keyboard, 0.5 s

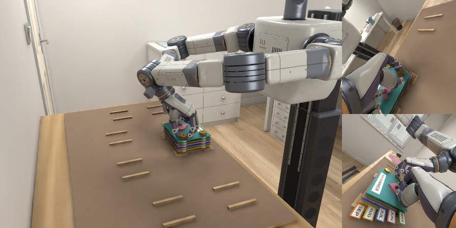R 22 442 976, 17 86 -48, 29 -51 -81, 0, tips 21 44 81, 17 50 125, 6 43 75, -10 40 66, -22 39 60. L 33 445 889, -1 100 2, -98 -2 20, 17, tips 16 -31 124, 24 -63 124, 7 -63 125, -10 -43 56, -22 -42 51. Base. Camera 518, -1 39 92, 100 2 0

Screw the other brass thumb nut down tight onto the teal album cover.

L> e22 x15
